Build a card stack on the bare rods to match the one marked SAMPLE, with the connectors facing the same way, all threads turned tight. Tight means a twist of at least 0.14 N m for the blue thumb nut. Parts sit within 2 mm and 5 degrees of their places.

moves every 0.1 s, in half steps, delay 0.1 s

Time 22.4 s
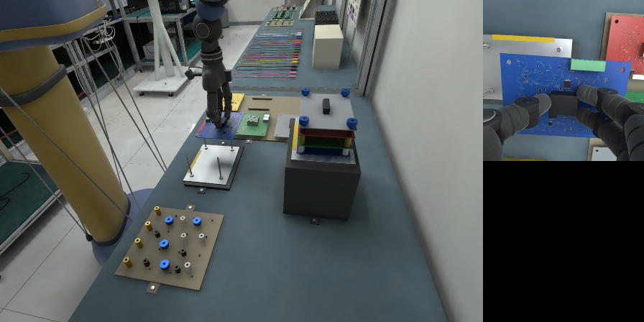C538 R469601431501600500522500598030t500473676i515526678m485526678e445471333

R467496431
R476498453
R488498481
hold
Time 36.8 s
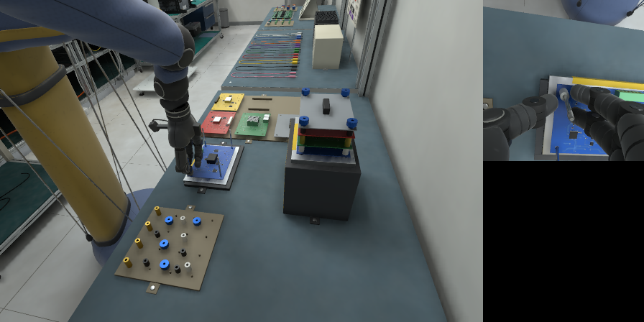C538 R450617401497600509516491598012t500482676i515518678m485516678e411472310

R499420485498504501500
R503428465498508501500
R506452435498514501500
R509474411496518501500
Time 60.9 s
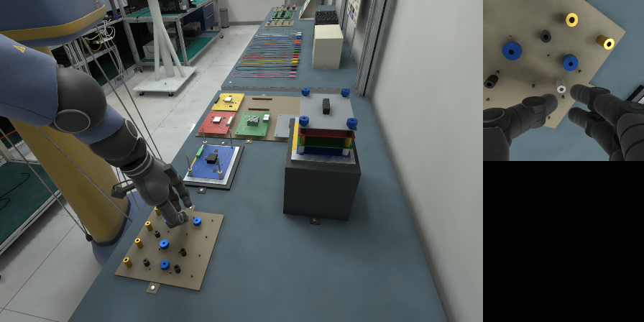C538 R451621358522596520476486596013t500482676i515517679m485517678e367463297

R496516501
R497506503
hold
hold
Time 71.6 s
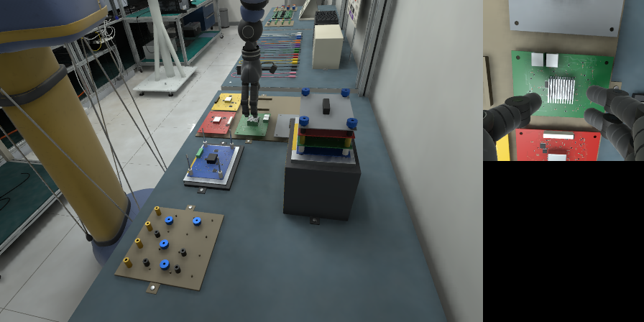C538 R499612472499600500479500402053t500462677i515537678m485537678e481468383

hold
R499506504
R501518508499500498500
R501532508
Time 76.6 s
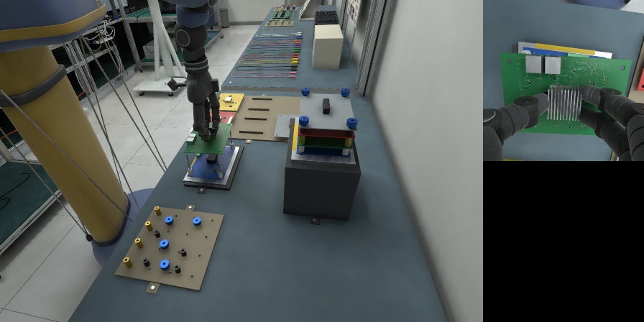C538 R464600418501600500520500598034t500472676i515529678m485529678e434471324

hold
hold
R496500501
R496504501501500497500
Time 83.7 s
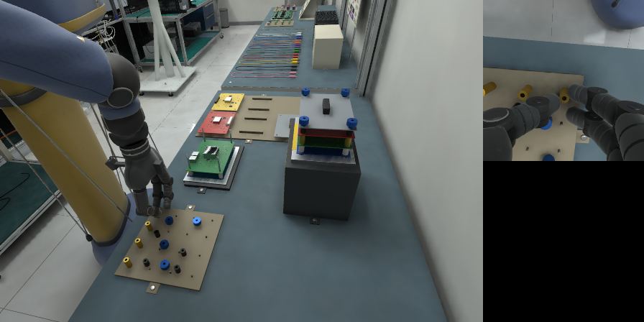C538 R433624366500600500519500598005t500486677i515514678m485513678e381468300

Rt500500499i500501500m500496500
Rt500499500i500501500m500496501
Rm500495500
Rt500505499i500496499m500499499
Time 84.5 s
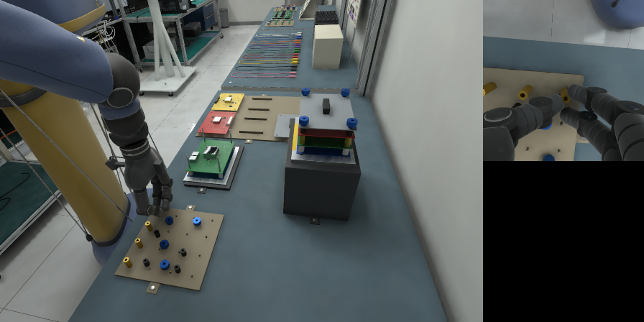C538 R433624366500600500519500598000t500490676i515514678m485506676e381468300

hold
hold
hold
hold
R496496501
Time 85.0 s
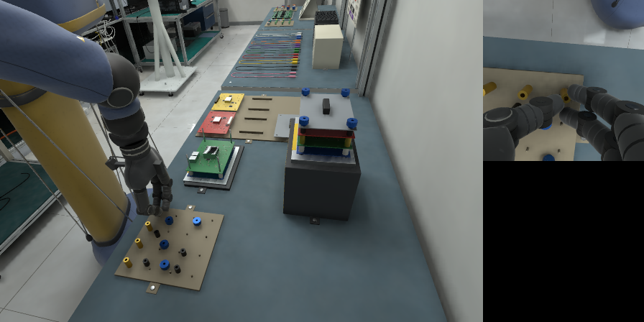C538 R433624366500600500519500598000t500489676i515514679m485506676e381468300

hold
hold
hold
R499480503
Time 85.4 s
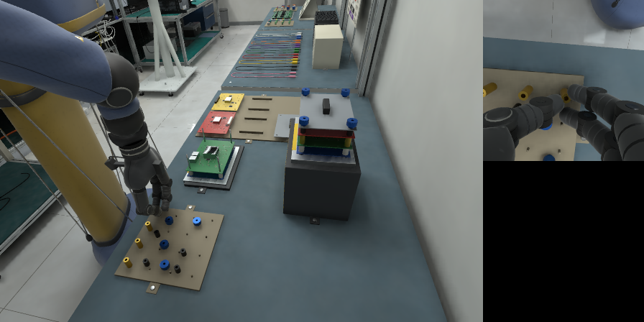C538 R433624366500600500519500598000t500489676i515514679m485506676e381468300

R499462503
R499440504
R501428510
R506426525
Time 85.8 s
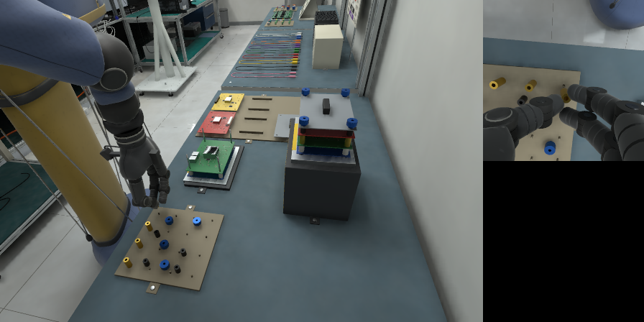C538 R433613367501600500519500598000t500489676i515514679m485506676e375464298

R514432544501500502500
R525446563503498501500
R530462579503498501500e568508514
R533474588503498503500e588508520
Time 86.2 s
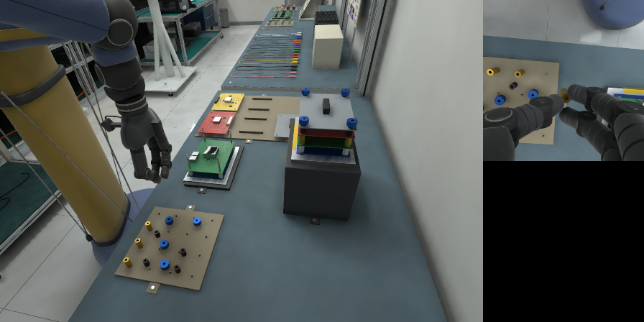C538 R437602378500600502519498598000t500489676i515514679m485506676e381465300

R537476600
R537486601503500501500
R533496596505498503500
R533496596
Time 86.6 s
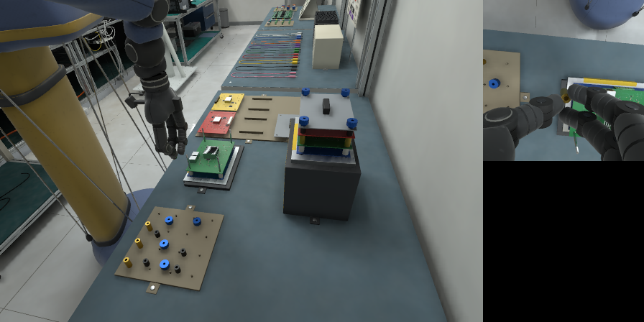C538 R446599400499600504518496598000t500489676i515514679m485506676e405468307

R533496596504500501500e596516549
R534496598504498501500e594512551
R534498598504498501500e592512556
R535498594504500501500e584512559
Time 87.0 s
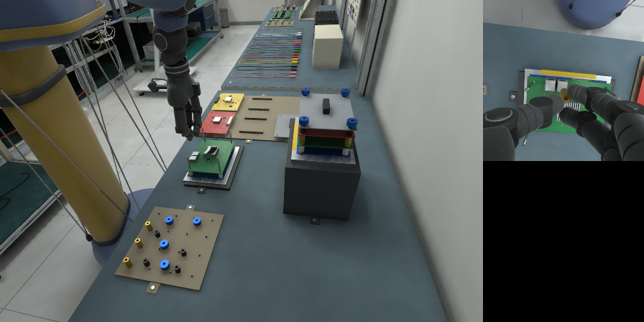C538 R454599421498600507517494598000t500489676i515514679m485506676e428471320

R532498591504500501500
R522496568t500505498i500490496
R512496544502498499500
R505496522
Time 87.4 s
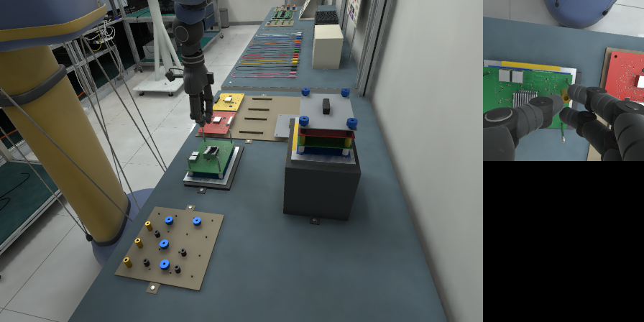C538 R459599436497600508516492598000t500489676i515514678m485506676e442474331

R501498508502500499500
hold
hold
hold
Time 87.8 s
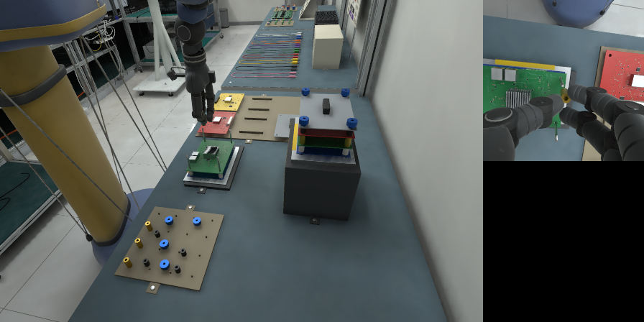C538 R460599437497600509516491598000t500489676i515514678m485506676e442474331

R496500501
R492502501
R490504501
R492504501
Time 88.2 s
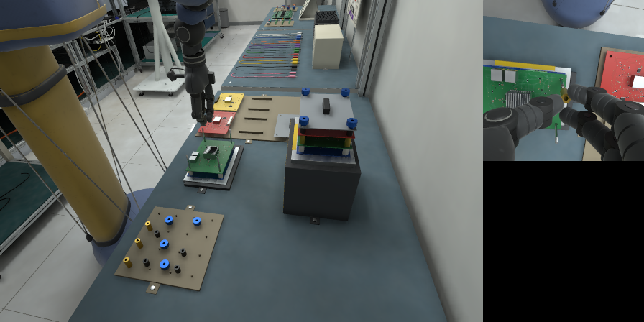C538 R459600437497600509516491598000t500489676i515514678m485506676e442474331

R494504502
R496506501
R497508503
R497508503
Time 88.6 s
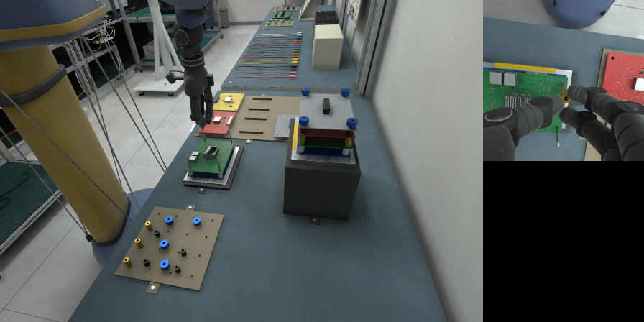C538 R458602437497600509516491598000t500489676i515514678m485506676e442476331

R499506503
R498504501499500498500
hold
hold
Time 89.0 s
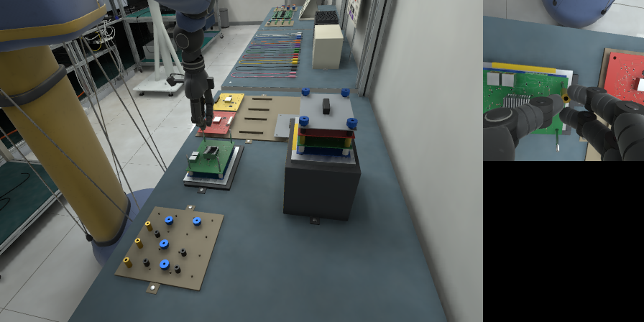C538 R458604437498600509516491598000t500489676i515514678m485506676e442477331

R499498503
hold
hold
hold
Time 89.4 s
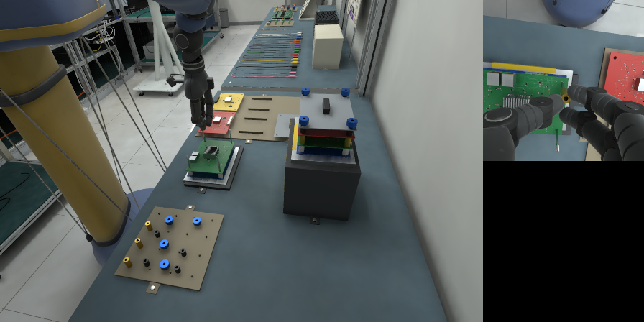C538 R458604437498600509516491598000t500489676i515514678m485506676e442477331

R496510501
R496524501
R499538503
R499544503e502518506
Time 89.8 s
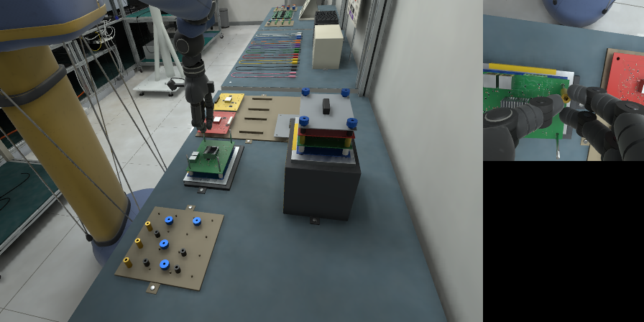C538 R458609437498600509516492598000t500489676i515514678m485506676e442480332

R496538501
R498524501t500503499i500492497
R496510501t500501500i500497499
Rt500499500i500501500m500501500
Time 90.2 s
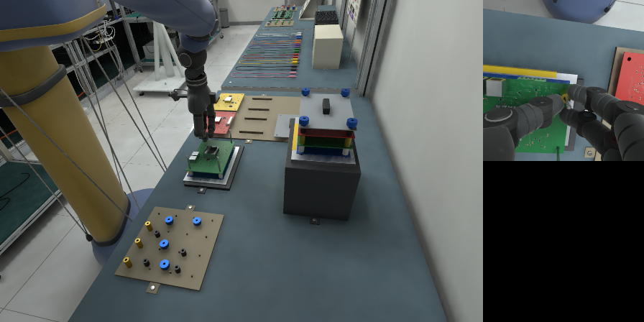C538 R458615437498600509516492598000t500489677i515514678m485506676e443482333

Rt500498500i500502500m500503500
Rt500497500i500503500m500504500
Rt500496499i500504499m500505500
Rt500495500m500507501
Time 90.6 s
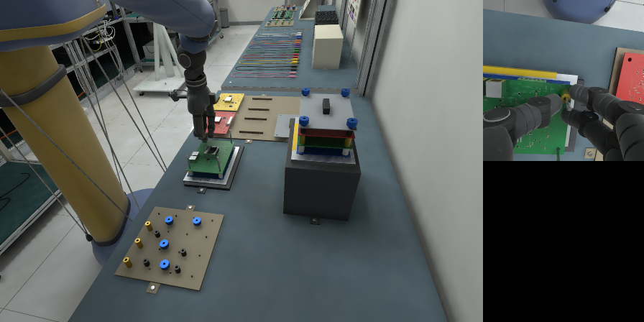C538 R458615437498600509516491598005t500486676i515517678m485509676e443482333

Ri500501500m500507502
Ri500499500
Rm500503501
hold
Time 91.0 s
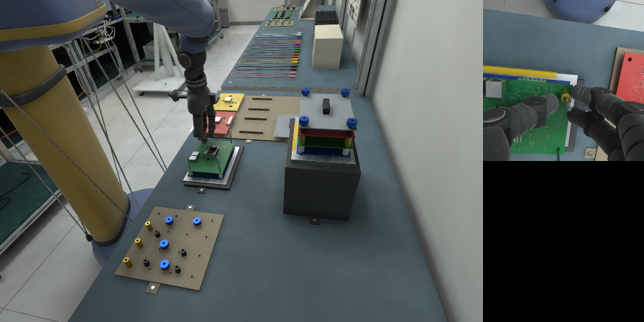C538 R458615437498600509516491598012t500482677i515518678m485516678e443482333

Rm500501500
hold
R499494503
R499480503
R498460501
R494440494
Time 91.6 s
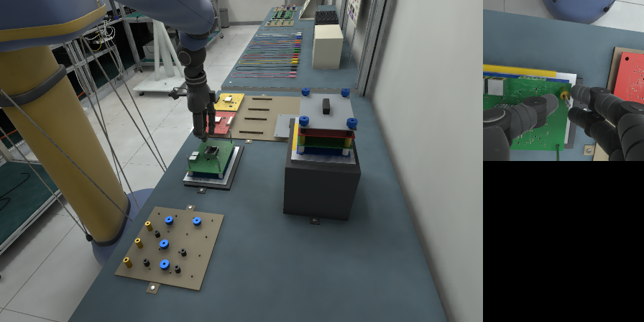C538 R458611437498600509516491598012t500482677i515518678m485517678e442480332

R491430480498498501500
R482442451498496501500
R473464423498496501500e423462437
R465484404498494501500
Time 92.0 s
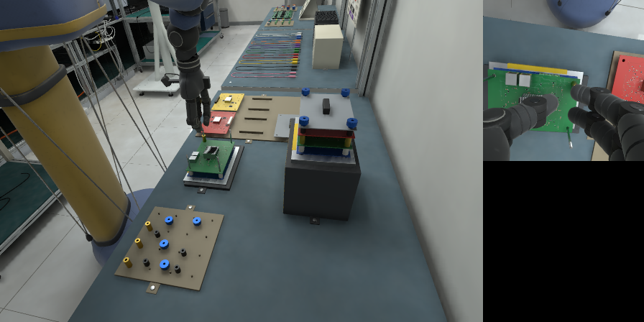C538 R455600426498600508514492599012t500482677i515518678m485517678e431472322

R465494400497494499500
R465498398496494499500
R465498398496494499500
R465496398496494499500
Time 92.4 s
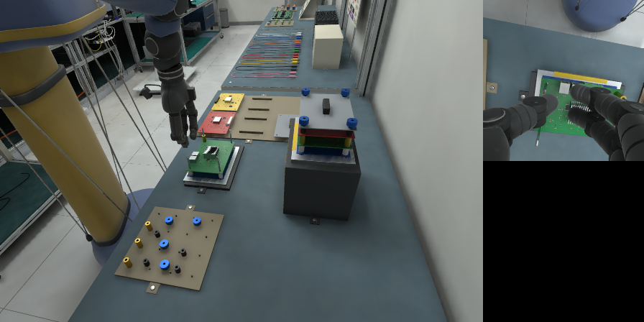C538 R448599403499600506509494599012t500482677i515518678m485517678e408469308

R465496400496494499500
R465498398496492499500
R465498398497492499500
R465498398497494499500
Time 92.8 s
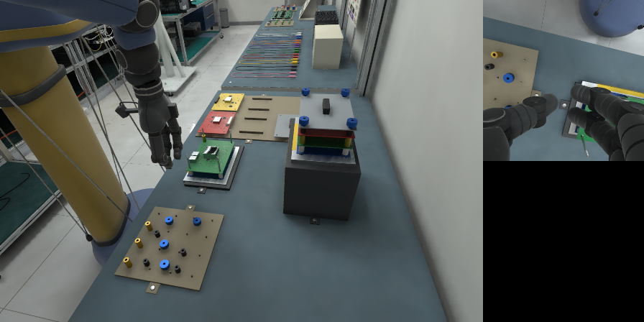C538 R441599380499600505504496600012t500482677i515518678m485517678e382464300

R465496400496494499500
R465496398496494499500
R465498400497494499500e396482492
R465498398497494499500
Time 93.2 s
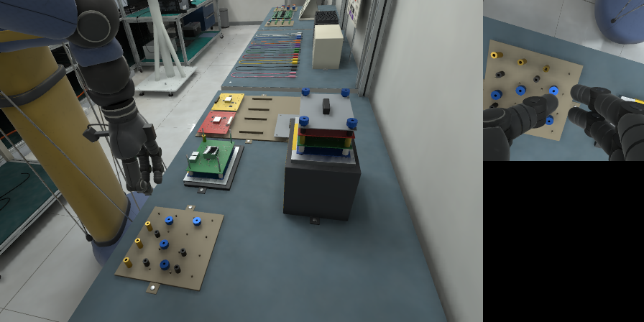C538 R433599357499600503499497600012t500482677i515518678m485517678e359460296

R465500400496494499500e410488500
R467512406496494499500e429492500
R472530419497496499500
R479552442497496499500
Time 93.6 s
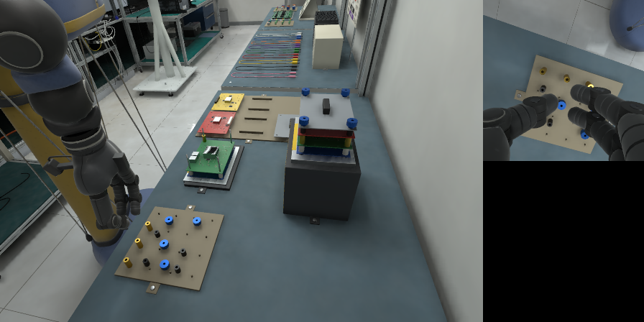C538 R427603336500600501495499600012t500482677i515518678m485517678e344458296

R486564464
R493558483
R496542495
R498520501
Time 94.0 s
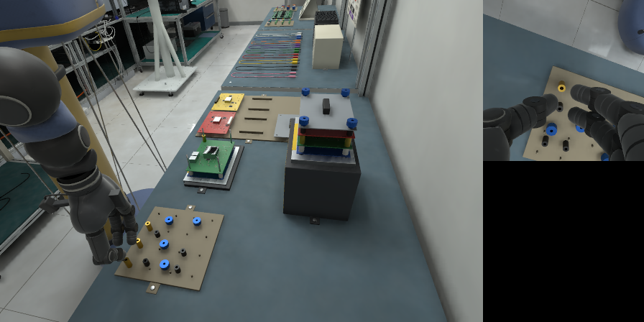C538 R425616330500600500493500600012t500482677i515518678m485517678e349458296

R497504503
hold
hold
hold
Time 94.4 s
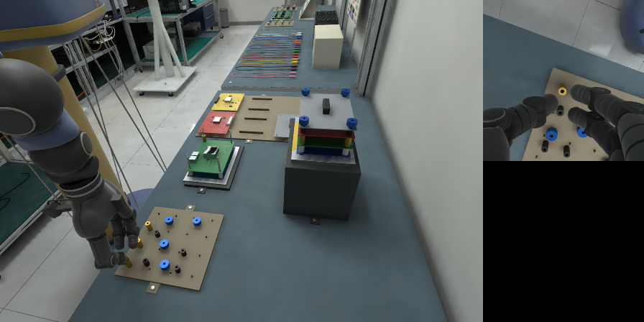C538 R425617330500600500494500600012t500482677i515518678m485517678e350458296

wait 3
R499496503
hold
hold
R498506501
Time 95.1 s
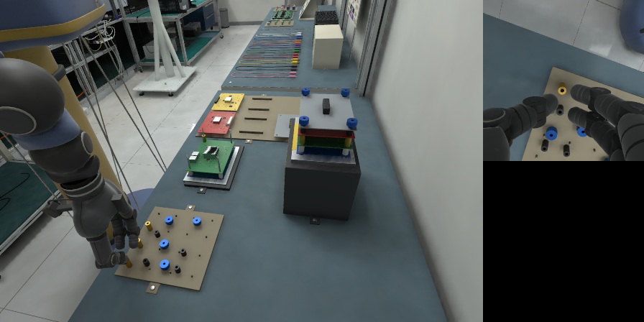C538 R425617330500600500493500600012t500482677i515518678m485517678e350458296

R500514500
R499522498
R499526498
R497524499
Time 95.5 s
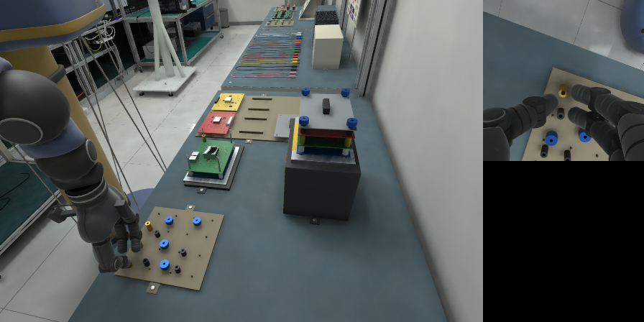C538 R426622330500600500493500600012t500482677i515518678m485517678e354459296

R496516501
R497506503
hold
hold
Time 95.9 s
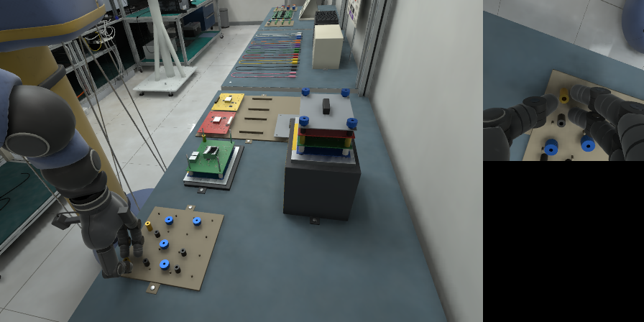C538 R425624330500600500493500600012t500482677i515518678m485517678e356460296

Rt500504500i500496500m500496500
Rt500505500i500495500m500495500
Rt500505500i500495500
Rt500505500i500495500m500495500
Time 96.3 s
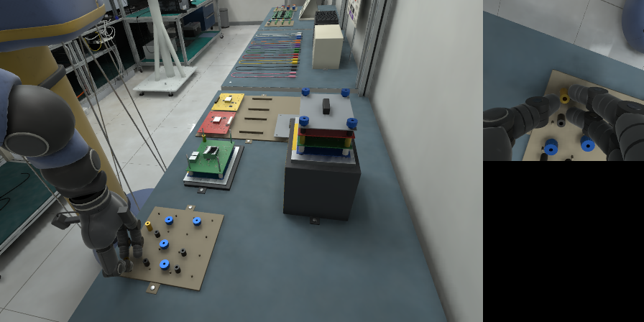C538 R425624330500600500493500600005t500486677i515514678m485513678e356460296

Rt500499500i500500499m500495500
R498498501i500500499m500495500
Rt500504498i500496498m500500499
Rt500508498i500494499m500499499
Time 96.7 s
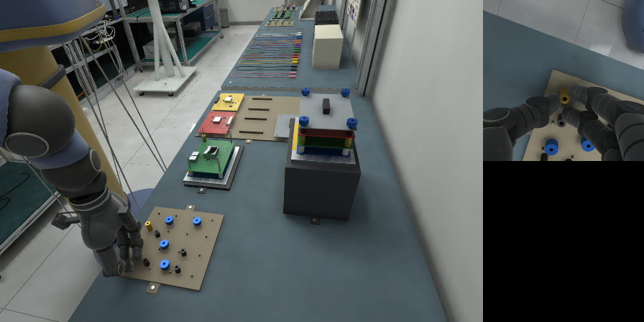C538 R425624330500600500493500600003t500486677i515514678m485508678e356460296

Rt500510497i500492498m500497498
R499496503i500492497
Ri500490497
hold
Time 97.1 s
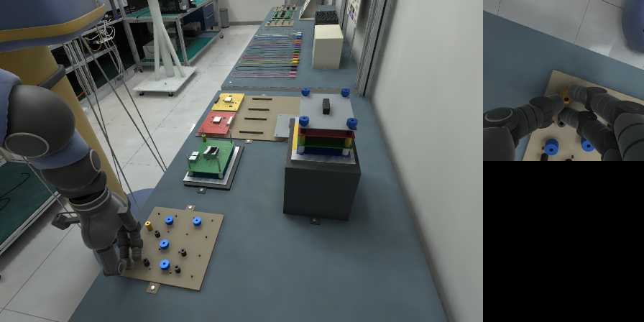C538 R425624330500600500493500600000t500489676i515514679m485506676e356460296

hold
hold
hold
R496498501
hold
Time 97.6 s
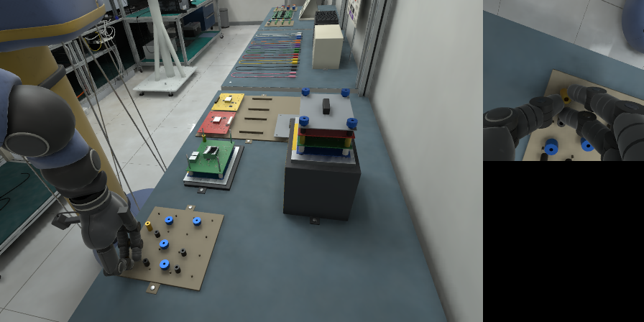C538 R425624330500600500493500600000t500489676i515514679m485505676e356460296

hold
hold
R499482503
R499462503e471498501
